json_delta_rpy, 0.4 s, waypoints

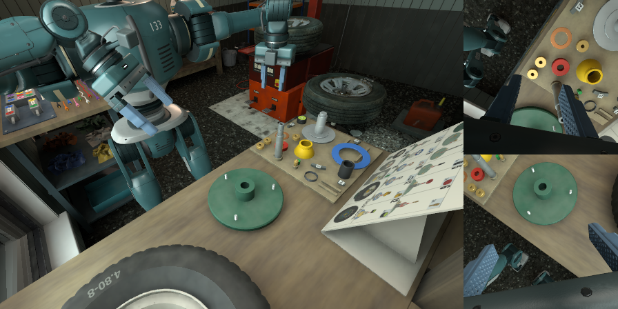R 328 -50 291, 33 42 -84, 78 -63 -1, 110. L 289 336 226, -1 -1 -100, 89 45 -1, 46. Base. Camera 767 -158 526, -63 41 -66, 59 80 -6

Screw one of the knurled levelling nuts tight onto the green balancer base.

{"right": {"position": {"x": 0.3, "y": -0.2, "z": 0.2}}, "left": {"position": {"x": 6.6, "y": -9.7, "z": -25.6}, "rotation": {"roll": 0.4, "pitch": -0.2, "yaw": 47.2}}, "base": {"forward": -0.2, "left": 0.1, "turn_left": 0.0}}
